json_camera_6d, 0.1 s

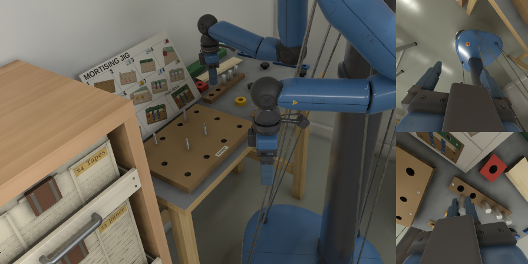R 60 -205 1492, 11 80 59, -10 -58 81, 19. L 181 91 994, 11 81 58, 15 -59 79, 94. Base. Camera 1596, -11 -81 -58
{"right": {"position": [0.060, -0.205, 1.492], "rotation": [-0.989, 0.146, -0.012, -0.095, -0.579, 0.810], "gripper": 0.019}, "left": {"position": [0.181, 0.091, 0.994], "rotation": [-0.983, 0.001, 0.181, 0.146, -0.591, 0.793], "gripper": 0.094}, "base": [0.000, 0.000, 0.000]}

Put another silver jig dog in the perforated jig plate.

{"right": {"position": [0.036, -0.177, 1.444], "rotation": [-0.992, 0.122, 0.013, -0.060, -0.578, 0.814], "gripper": 0.010}, "left": {"position": [0.180, 0.091, 0.993], "rotation": [-0.983, 0.000, 0.181, 0.146, -0.592, 0.793], "gripper": 0.094}, "base": [0.000, 0.000, 0.000]}
